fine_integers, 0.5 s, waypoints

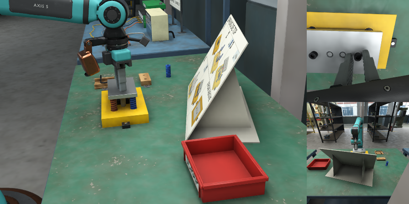R 533 -279 99, 1 0 -100, -16 -99 0, 19. Camera 99 -1221 465, 46 80 -38, 85 -52 -6
53297,-27850,9852,31303,-2475,94,1871

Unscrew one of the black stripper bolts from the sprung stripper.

53322,-27880,9896,31065,-4730,67,1871
